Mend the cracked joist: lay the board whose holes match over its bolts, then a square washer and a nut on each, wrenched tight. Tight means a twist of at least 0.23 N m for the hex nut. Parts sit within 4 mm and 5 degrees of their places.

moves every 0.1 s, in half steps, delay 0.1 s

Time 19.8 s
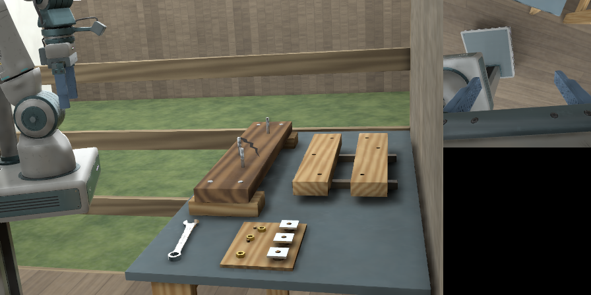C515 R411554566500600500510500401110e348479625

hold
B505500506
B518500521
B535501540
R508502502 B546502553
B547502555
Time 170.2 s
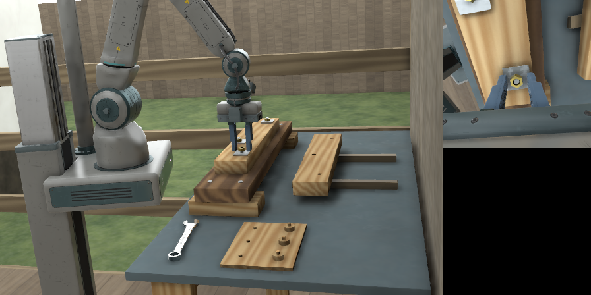C515 R505606628500600500597500477029e449480635

R500500500502386501500
R500500500500388500500
R500500500501390498500
R500500500501424498500
R500498500500468500484
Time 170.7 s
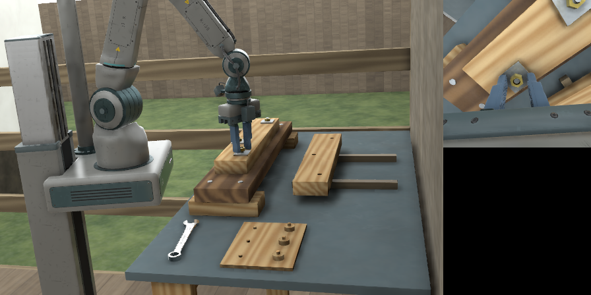C515 R505606628500600500571500570029e449480631

hold
R500500500
hold
R500500500500504500500
R500500500500538500496
R500500500500582500500
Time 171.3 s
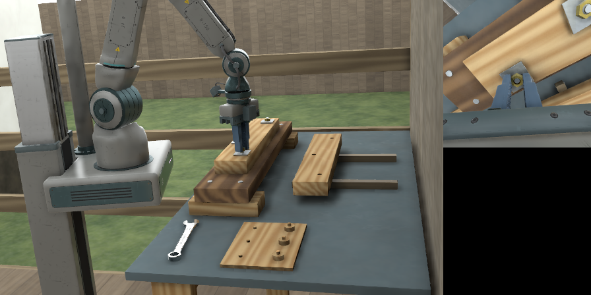C515 R505606628500600500567500574017e449480631

R500500500500606500500
R500500500500612500500
R500500500500614500500
R502500501499614502500
R502500501499614502500
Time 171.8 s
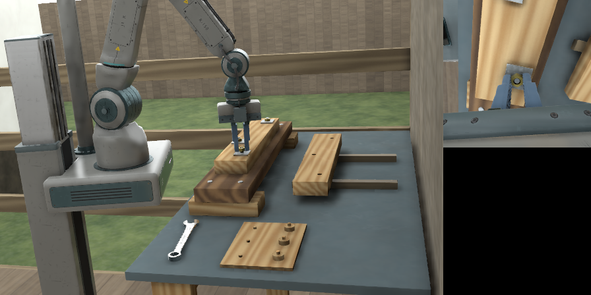C515 R505606628500600500600500493017e449480634

R502500501500614500500
R502500501498614499500
R502500501498614499500
R502500501500614500500
R502500501500612500500
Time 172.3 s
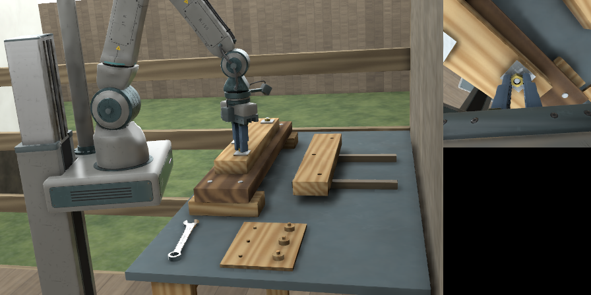C515 R505606628500600500544500410017e449480637

R502500499500590500500
R502500499500560500500
R502500499500542500500
R502500499500538500500
R502500499500538500500
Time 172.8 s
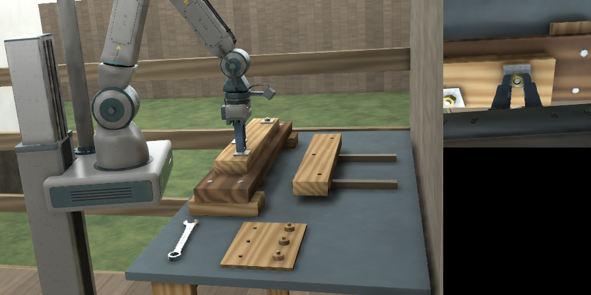C515 R504606629500600500474500403017e450480638

R502500499498540499500
R502500499498562499500
R502500499500592500500
R503500497500608500500
R503500497498612499500
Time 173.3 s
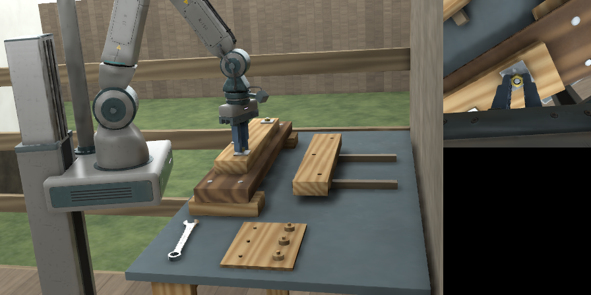C515 R505606629500600500428500431017e450480640

R501500496498614501500
R501500496499612502500
R501500496500578500500
R501500496498532499500
hold
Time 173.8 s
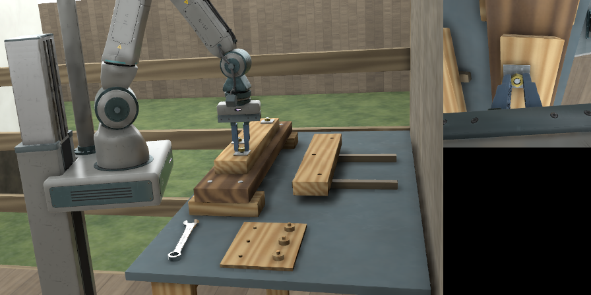C515 R505606629500600501401500517017e450480643

hold
R500500500500500500500
hold
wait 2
R501500498500500500513
hold
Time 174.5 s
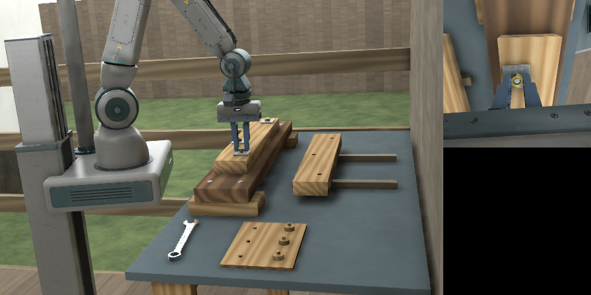C515 R505606629500600500402500520017e450480643

hold
R498500499500470500500
R498500499500424500500
R498500499500396500500
R500500500500388500500
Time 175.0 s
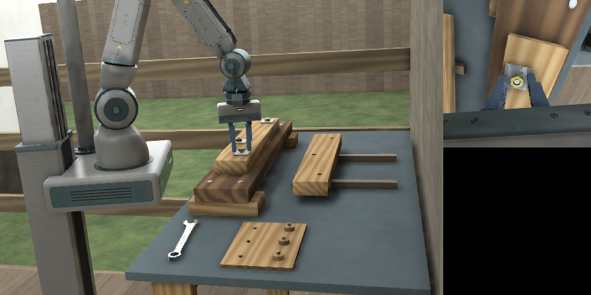C515 R505606628500600500401500485030e450480642

R500500500500386500500
R501500498501386498500
R501500498502386501500
R500500500500386500500
R502500501500386500500
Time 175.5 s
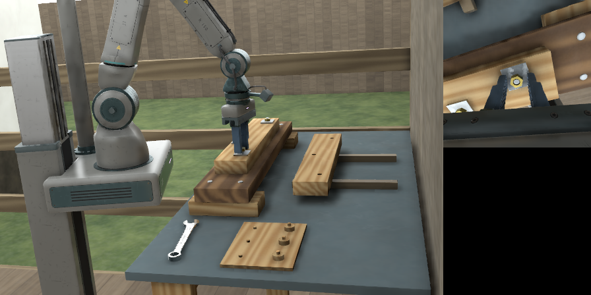C515 R505606628500600500463500407030e450480639

R500500500500386500500
R501500498500386500500
R500500500502386501500
R500500500502386501500
R500500500501386498500
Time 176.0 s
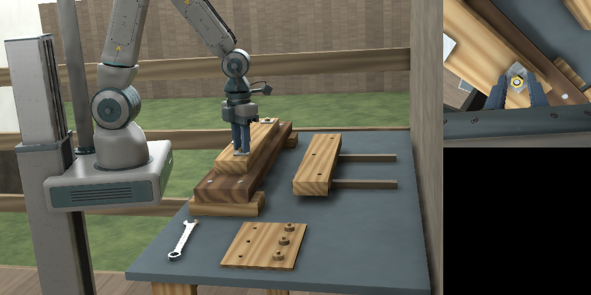C515 R505606628500600500562500422030e450480636

R500500500501386498500
R500500500500386500500
R501500498500386500500
R500500500500386500500
R498500499500386500500
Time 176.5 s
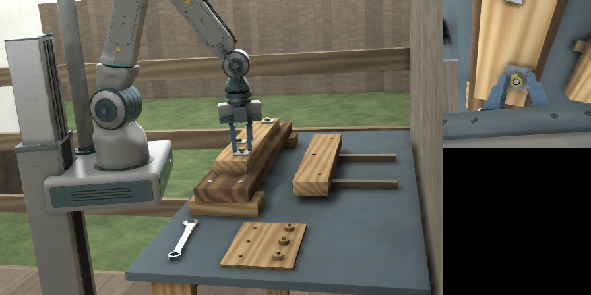C515 R505607628500600500599500515030e449480633

R500500500500386500500
R500500500502416501500
R500500500502460501484
hold
hold
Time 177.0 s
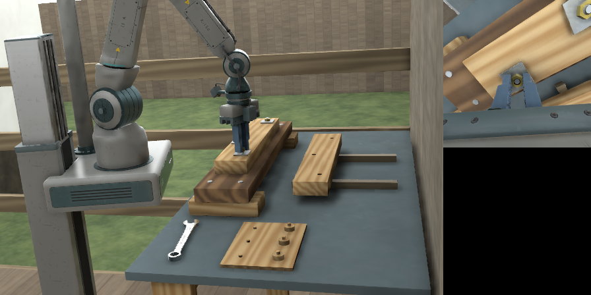C515 R505607628499600500566500575016e449480630

R500500500501530498500
R500500500500574500496
R500500500500604500500
R500500500498614499500
R500500500498614501500
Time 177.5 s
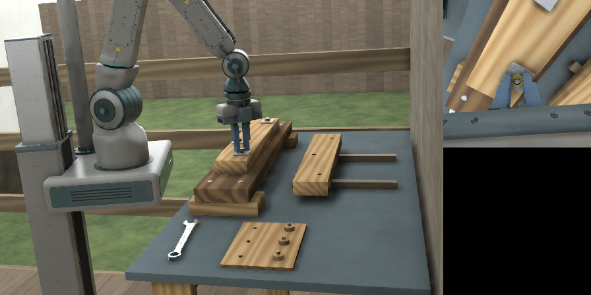C515 R505607628500600500596500529017e449480632

R500500500499614502500
R500500500500614500500
R500500500500614500500
R502500501500614500500
R502500501500614500500
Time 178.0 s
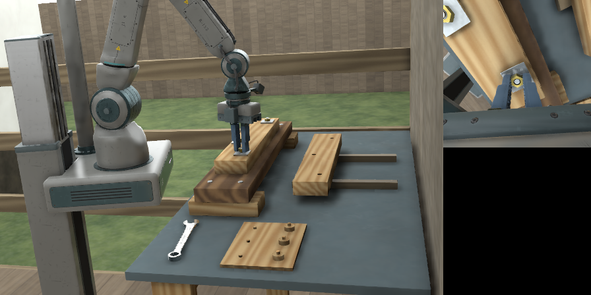C515 R505607628500600500573500431017e449480635

R502500501500614500500
R502500501499614502500
R502500501499614502500
R502500501500614500500
R502500499500614500500
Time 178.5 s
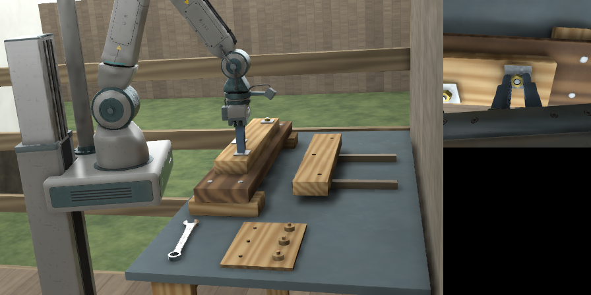C515 R505607629500600500477500403017e450480638

R502500499498614499500
R502500499498614499500
R501500498498614499500
R501500498500614500500
R501500498500614500500
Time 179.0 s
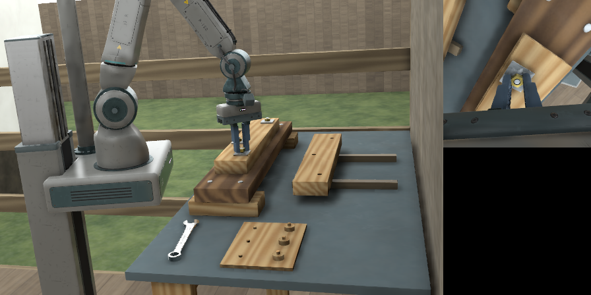C515 R505607629500600500404500472017e450480641

R501500498500584500500
R501500498500540500500
hold
hold
R499500498500500500513
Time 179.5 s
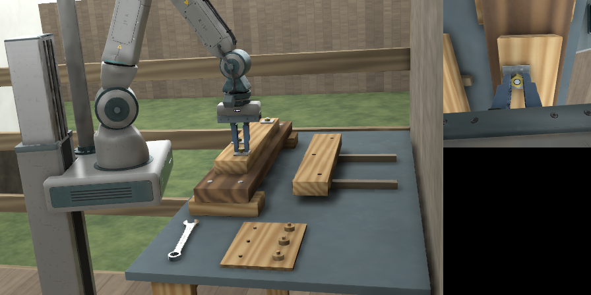C515 R505607629500600501402500520017e451480642

hold
hold
hold
R499500502500498500500
R499500502500470500500
R499500502500426500500
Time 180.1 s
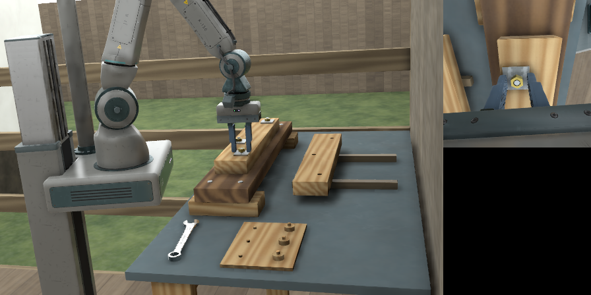C515 R505607628500600501402500520030e450480642

R500498500500396500500
R500498500500386500500
R500500500500386500500
R500500500500386500500
R501500498500386500500
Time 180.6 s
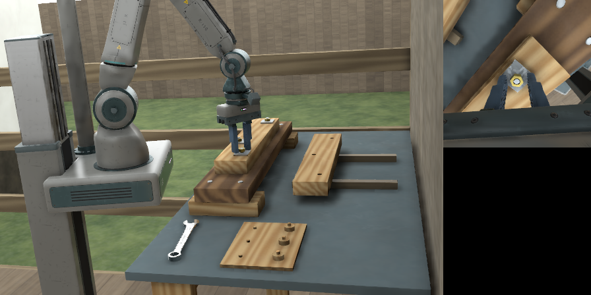C515 R505607629500600500422500438030e450480640

R501500498500386500500
R500500500500386500500
R500500500502386501500
R500500500502386501500
R501500498500386500500
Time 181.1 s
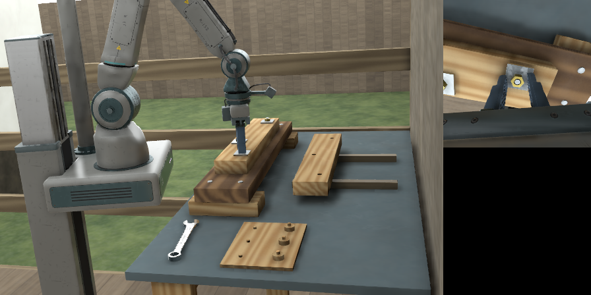C515 R505607629500600500514500401030e450480637

R500500500501386498500
R500500500501386498500
R500500500500386500500
R500500500500386500500
R500500500500386500500
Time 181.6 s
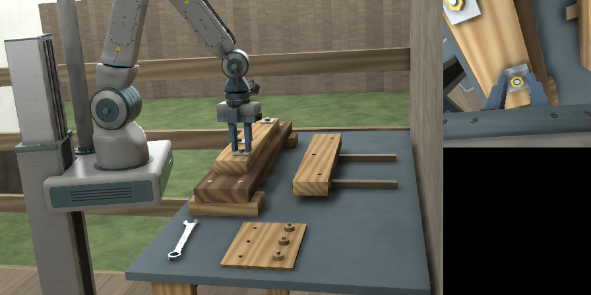C515 R505607628500600500593500463030e449480634

R501500498502386501500
R501500498502386501500
R500500500500388500500
R500500500501416498500
R500500500500460500484
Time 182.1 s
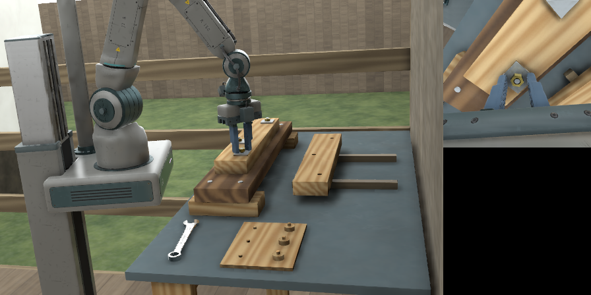C515 R505607628500600500579500562030e449480631

R500500500500490500500
R500500500500500500500
R500500500500530500500
R498500499500576500496
R500500500500604500500
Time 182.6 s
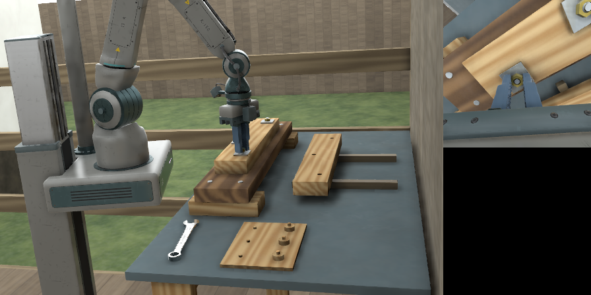C515 R505607628500600500572500570017e449480630

R500500500500612500500
R499500502500614500500
R499500502499614502500
R499500502499614502500
R499500502500614500500
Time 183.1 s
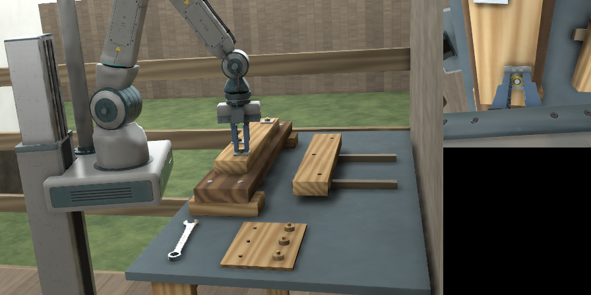C515 R505607628500600500597500477017e449480633

R501500502500614500500
R501500502499614502500
R502500501500614500500
R502500501500614500500
R502500501500614500500
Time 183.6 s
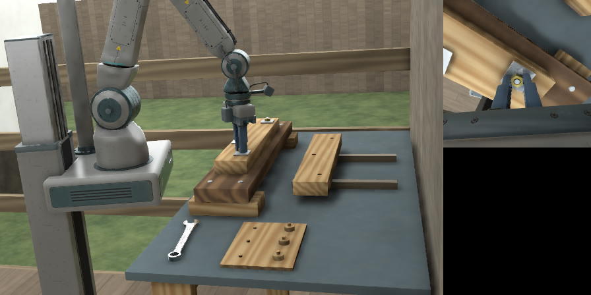C515 R505607628500600500528500404017e450480636

R502500501500614500500
R502500501498614499500
R502500501498614499500
R502500501500614500500
R500500500500614500500
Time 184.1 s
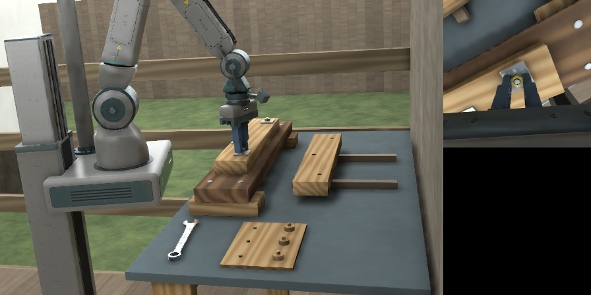C515 R505607629500600500431500428017e450480639

R500500500500614500500
R500500500500614500500
R500500500500584500500
R498500499500540500500
hold
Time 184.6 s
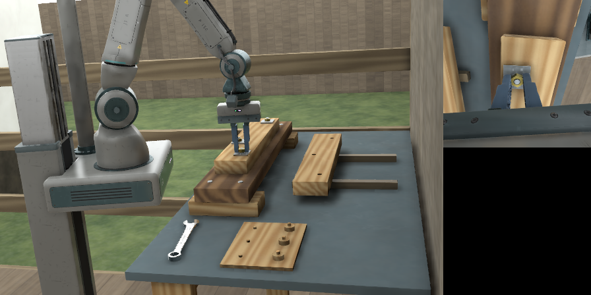C515 R505607629500600500401500516017e451480642

hold
R498500499500500500513
hold
hold
hold
